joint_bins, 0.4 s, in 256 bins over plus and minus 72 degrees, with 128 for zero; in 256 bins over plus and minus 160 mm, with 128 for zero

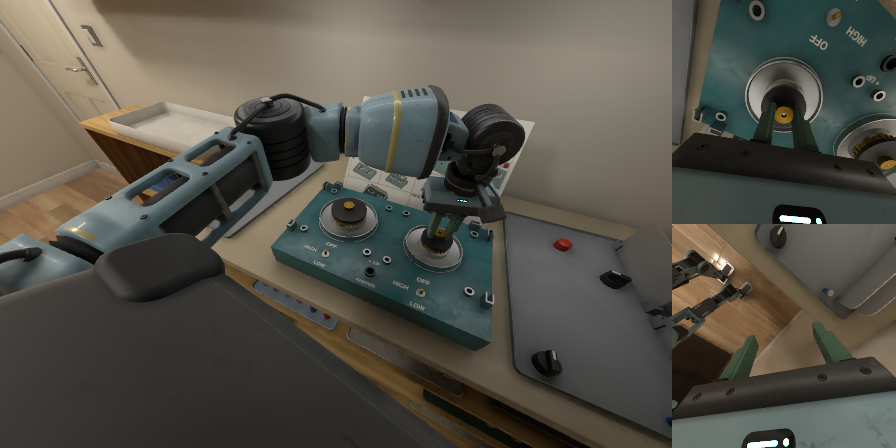R joints 121 71 -73 125 -73 108 -3, 366 -329 219, 0 1 -100, 87 -50 -1, 76. L joints 117 13 -91 76 -86 91 87, 548 37 119, 0 -1 -100, -40 92 0, 23. Torso joints 440. Base. Head 34 46. Camera 163 44 473, 58 38 -72, 55 -83 0

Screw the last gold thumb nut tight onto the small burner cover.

128 128 128 128 128 128 128 177 126 128 130 128 126 130 39 29 128 128 128 128 128 128
